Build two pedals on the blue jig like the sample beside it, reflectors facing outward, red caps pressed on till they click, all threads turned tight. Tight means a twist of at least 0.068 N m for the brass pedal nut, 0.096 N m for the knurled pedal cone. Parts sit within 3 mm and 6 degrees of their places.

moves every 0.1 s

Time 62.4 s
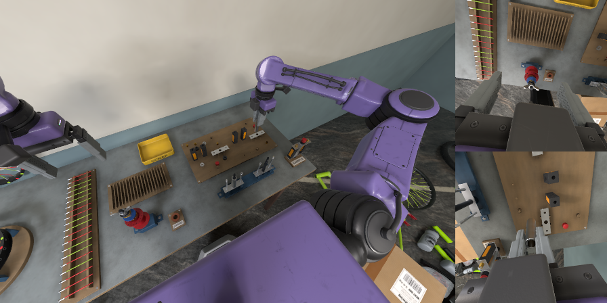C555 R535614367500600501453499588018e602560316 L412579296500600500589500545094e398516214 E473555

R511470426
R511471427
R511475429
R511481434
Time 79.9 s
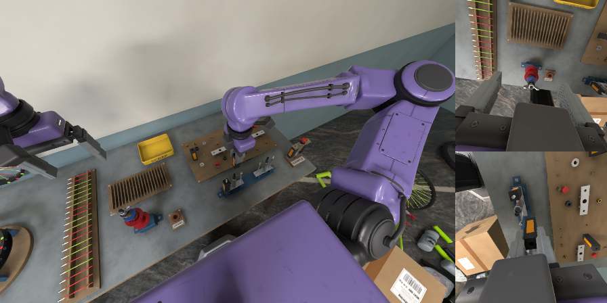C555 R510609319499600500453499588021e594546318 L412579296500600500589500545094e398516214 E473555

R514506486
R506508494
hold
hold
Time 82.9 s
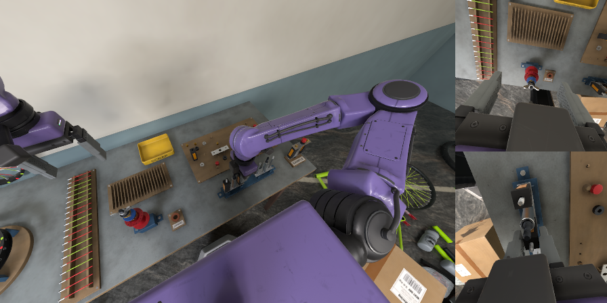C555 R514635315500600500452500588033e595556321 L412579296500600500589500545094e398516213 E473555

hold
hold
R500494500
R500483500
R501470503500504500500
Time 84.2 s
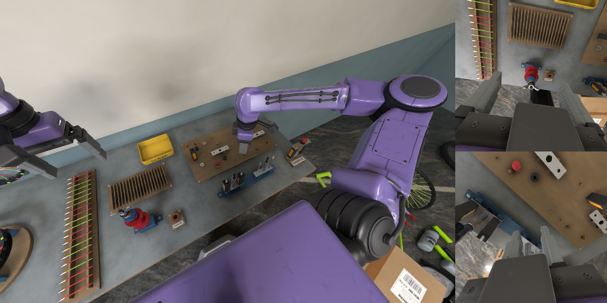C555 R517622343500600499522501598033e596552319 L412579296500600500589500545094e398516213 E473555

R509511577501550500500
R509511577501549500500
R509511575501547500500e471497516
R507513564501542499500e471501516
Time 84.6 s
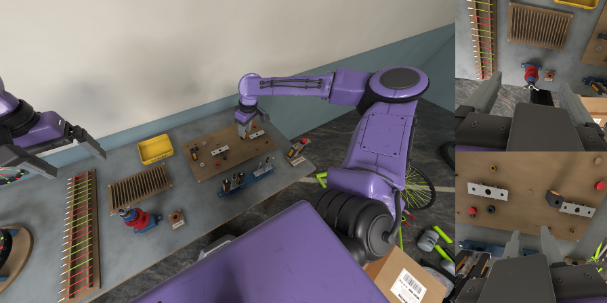C555 R520626367499600499569501572033e588550323 L412579296500600500589500545094e398516213 E473555

R505517547501533499500
R503518529501523500500
R501517514
R500512506501506500500
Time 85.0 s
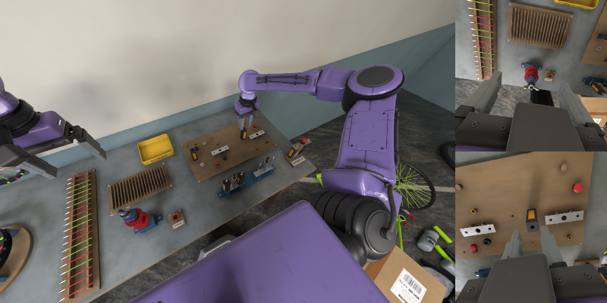C555 R522631380500600499588501548033e582551327 L412579296500600500589500545094e398516213 E473555

hold
R500503500
hold
hold
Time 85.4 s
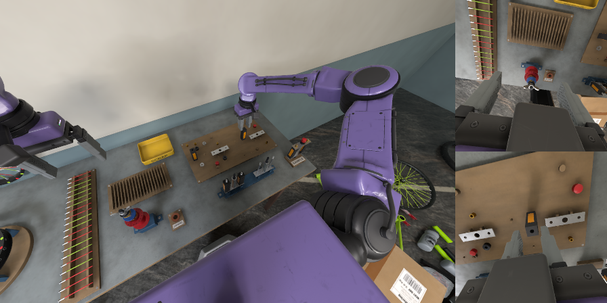C555 R522633380500600499589501546033e581551327 L412579296500600500589500545094e398516213 E473555

hold
R501506500500499500500
R501512500500498500500
R501519500
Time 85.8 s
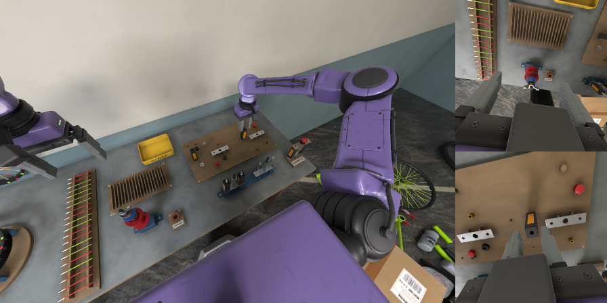C555 R522634380500600499588501547033e581552328 L412579296500600500589500545094e398516214 E473555

R501521500
R500519500
R500515500
R500509500
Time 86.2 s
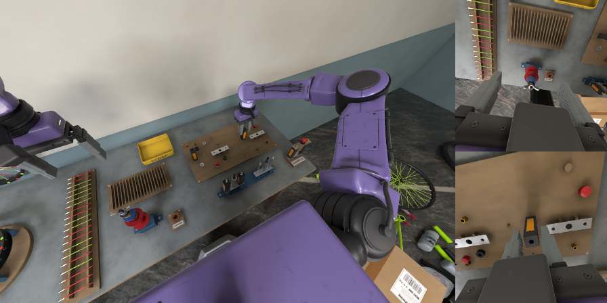C555 R522641380500600499588501548033e580554329 L412579296500600500589500545094e398516213 E473555

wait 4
R500500500500500500480
hold
hold
hold
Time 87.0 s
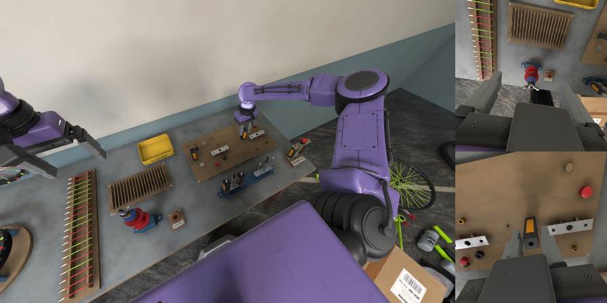C555 R522641380500600499588501548033e580554329 L412579296500600500589500545094e398516213 E473555

hold
hold
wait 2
R500494500
R500484500
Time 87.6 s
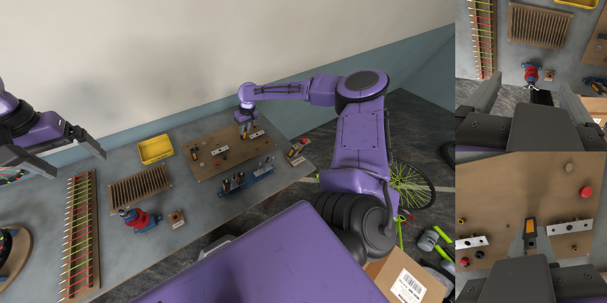C555 R522641380500600499588500548021e580554329 L412579296500600500589500545094e398516213 E473555

R501470493500494500500e513492492
R504459480500484500500e524490486
R508455464500470500500e536493480
R512458449500458500500
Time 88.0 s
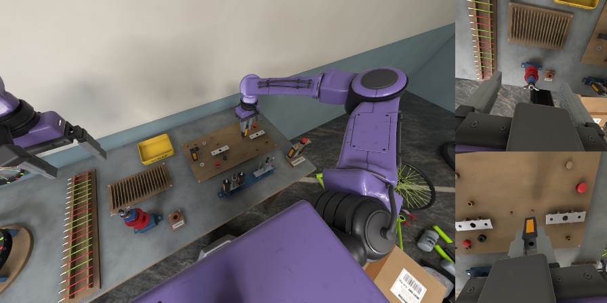C555 R523631375500600500580501560021e586552325 L412580296500600500589500545094e398516213 E473555

R514463439500449500500
R515467433500445500500
R514469431500443500500
R514469430499442500500
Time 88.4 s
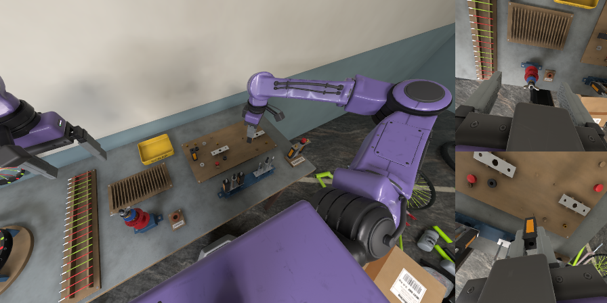C555 R527619355499600501535500594021e601554316 L412580296500600500589500545094e398516214 E473555

R515470430499442499500
R515471431499443499500
R513478439500450499500
R511489451500459499500
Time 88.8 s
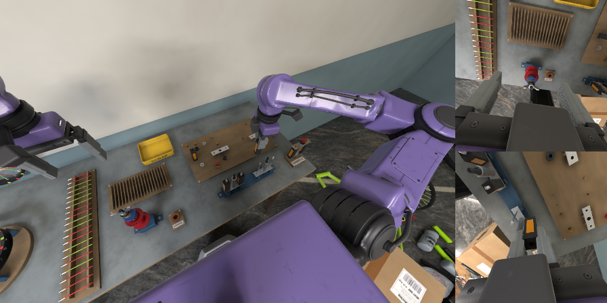C555 R532610334499600500475499597021e611562307 L412580296500600500589500545094e398516214 E473555

R507500466499472499500
R504507481499484500500
R502508492
hold
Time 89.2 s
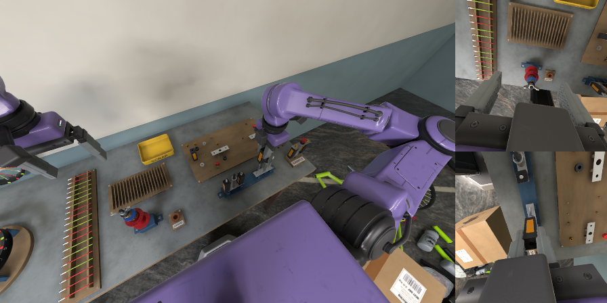C555 R534611326499600500453500588021e614567304 L412580296500600500589500545094e398516214 E473555

R500503499500499500500
R500501499
hold
hold
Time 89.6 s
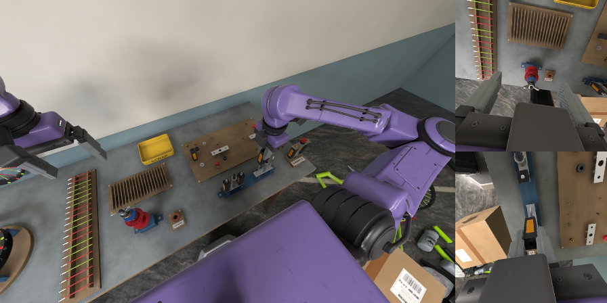C555 R534612325500600500452500588021e614568304 L412580296500600500589500545094e398516214 E473555

hold
R500501500
R501503500
R501506500
R501507500
R500506500
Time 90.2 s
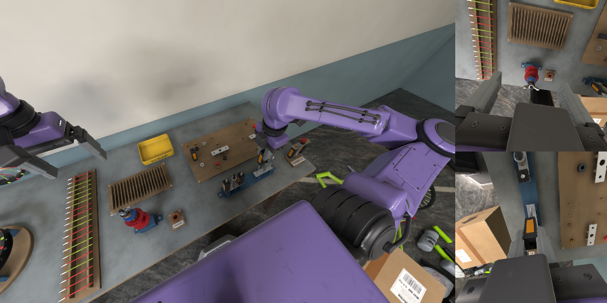C555 R534613325499600500452500588021e615568304 L412580296500600500589500545094e398516214 E473555

hold
hold
hold
hold
R500510500
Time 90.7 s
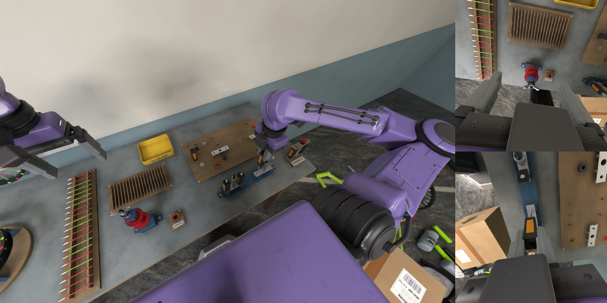C555 R534614325499600500452500588021e615569304 L412580296500600500589500545094e398516214 E473555

R500521500
R500532499
R500538499
R500541499
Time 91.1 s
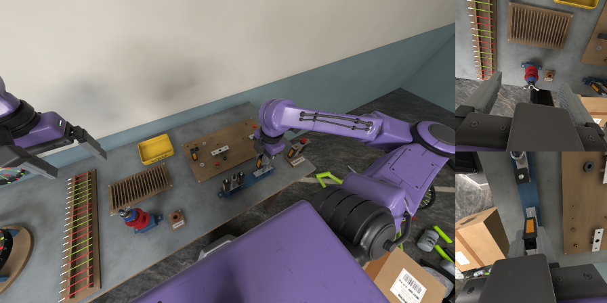C555 R534622325500600500452500588021e615570303 L412580296500600500589500545094e398516213 E473555

R500541499
R500533500
R500524500
R500514500
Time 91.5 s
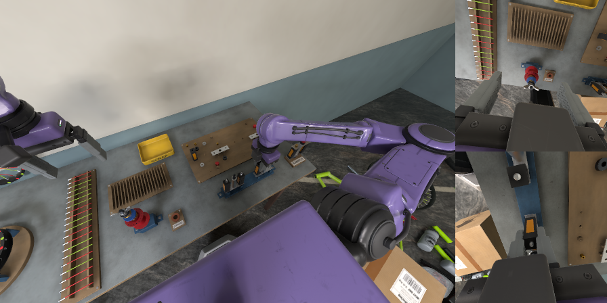C555 R534634325500600500452500588021e615572303 L412580296500600500589500545094e398516213 E473555

hold
hold
hold
hold
R500500500500501500511
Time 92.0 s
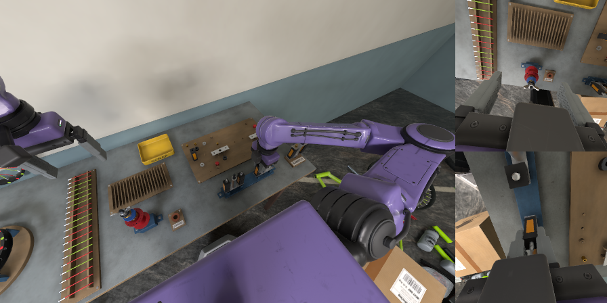C555 R534636325500600500452500588021e615572304 L412580296500600500589500545094e398516214 E473555

hold
hold
hold
R500493500
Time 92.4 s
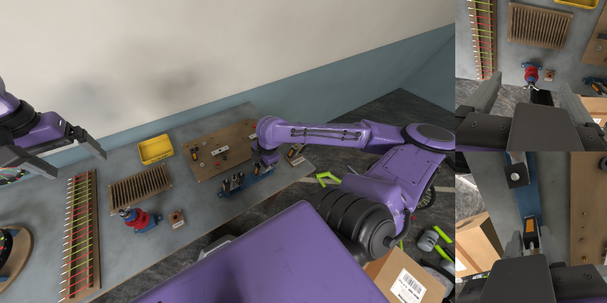C555 R534636325500600500453500588032e615572304 L412580296500600500589500545094e398516214 E473555

R500481500
R496467501500495500500
R488458503500486500500
R473461509500475500500e475460526
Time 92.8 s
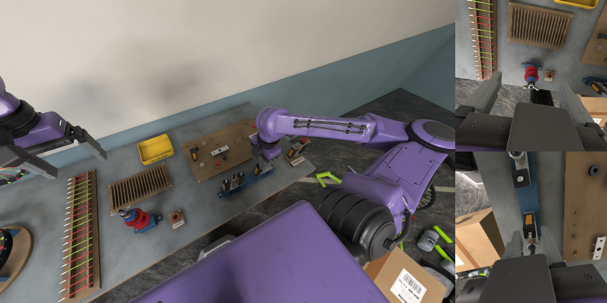C555 R533627326499600500448500586032e614570304 L412580296500600500589500545094e398516214 E473555

R453475516500465500500e454446541
R435490521500459500500
R423501523500455500500
R418507524500454501500
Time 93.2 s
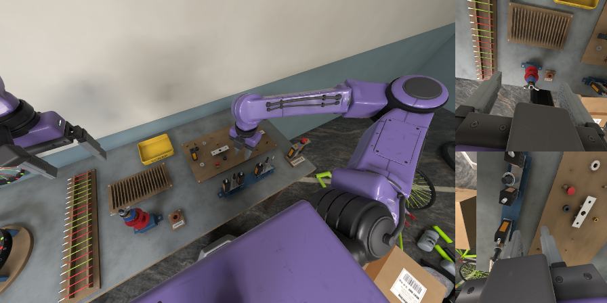C555 R513621333501600500415501553032e597552318 L412579296500600500589500545094e398516213 E473555

R416509523500453501500e417488541
R417510523500453502500e418501534
R417511524500453502500e420510527
R417511524500453502500e422516520
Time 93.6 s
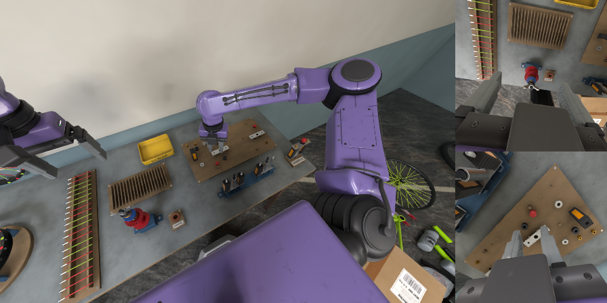C555 R490624340501600500401501511032e570549330 L412580296500600500589500545094e398516214 E473555

R419511524500454502500e423522514
R428513521500458502500e433525508
R445516516500465502500e448525504
R465519511500475501500e465523502
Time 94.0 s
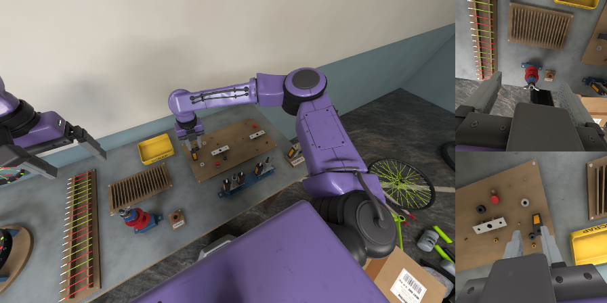C555 R466628347501600499408500461032e548556334 L412580296500600500589500545094e399516213 E473555

R482518507501486501500
R493514504
R498508502501498501500
hold
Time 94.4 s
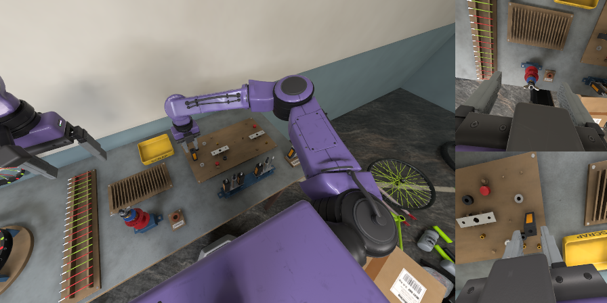C555 R462633348500600500412500453032e543560334 L412580296500600500589500545094e398516213 E473555

hold
hold
R501506501500499500500
R502512501
R501519501 L500500500
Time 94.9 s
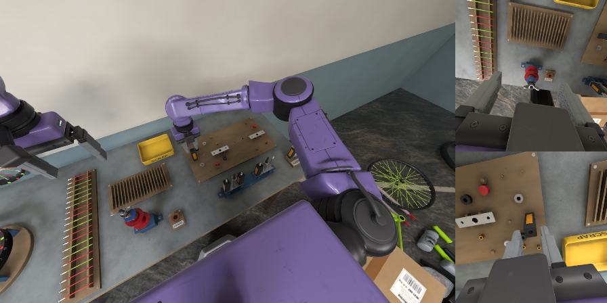C555 R462634348500600500412500452032e543561334 L412580296500600500589500545094e398516214 E473555

R501522501
R500520500
R500515500
R500509500
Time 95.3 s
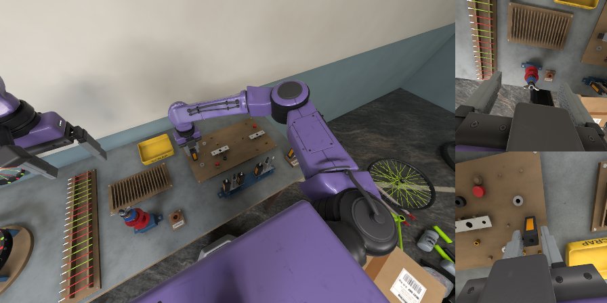C555 R462640348500600500412500452032e542564334 L412580296500600500589500545094e398516213 E473555

hold
hold
hold
hold
R500500500500500500481
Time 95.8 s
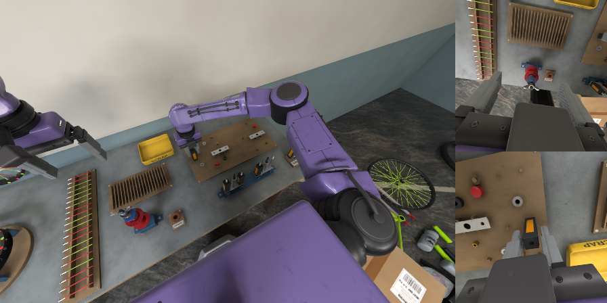C555 R462642349500600500412500452032e542564335 L412580296500600500589500545094e398516214 E473555

hold
hold
hold
R501493500
R501482500
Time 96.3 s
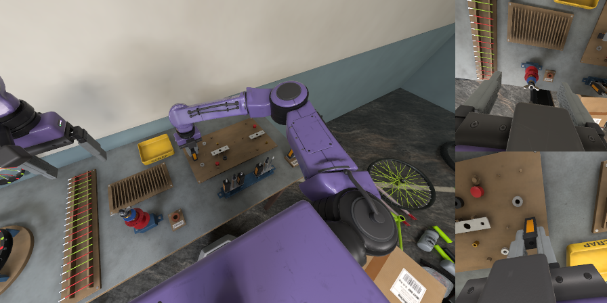C555 R462642349500600500412500452021e542564335 L412580296500600500589500545094e398516214 E473555

R510469498500505500500e513485500
R525460495500513500500
R543458492500522500500
R560463490500531500500
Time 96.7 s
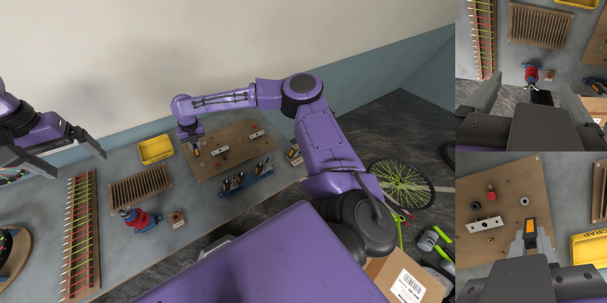C555 R469630348499600500408499462021e550557334 L412580296500600500589500545094e399516214 E473555

R571468487499536499500
R576473485499539499500e574479483
R577474484499540499500e576486477
R578475484499541499500
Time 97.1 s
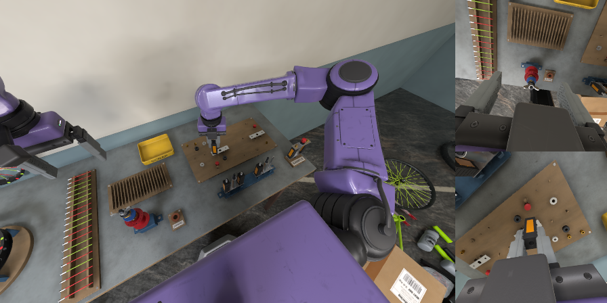C555 R491620344499600501400499502021e573549330 L412580296500600500589500545094e398516213 E473555

R578475485499541499500
R578475484499541499500
R577476484499541499500
R577476484499541499500
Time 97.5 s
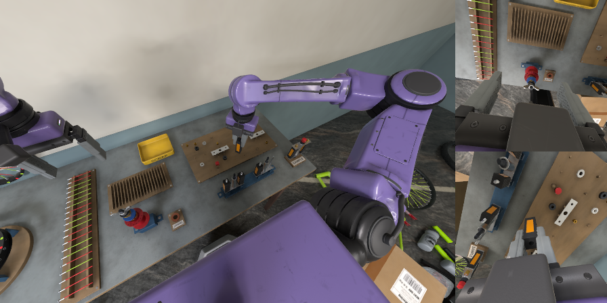C555 R513613340499600501408499540021e598551317 L412579296500600500589500545094e398516213 E473555

R576477484498540499500
R574480485498539499500
R564490487499535499500
R548505490499529498500e522560468
